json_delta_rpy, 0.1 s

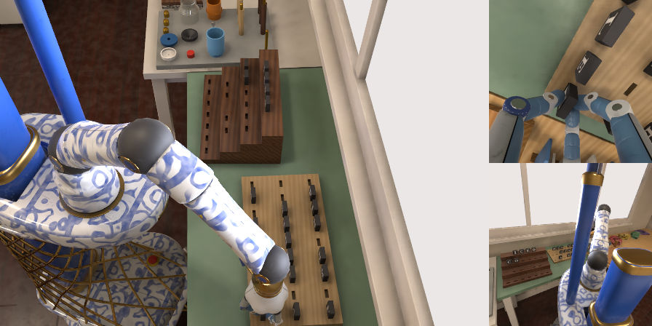R 554 -121 56, 0 0 -100, 93 38 0, 8, tips 0 -16 146, 6 7 144, -8 7 143. Base. Camera 638 -535 1218, -19 55 -81, 94 33 1

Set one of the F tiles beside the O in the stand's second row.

{"arm": {"position": {"x": -1.1, "y": 3.3, "z": 16.0}, "grip": 0.00}}
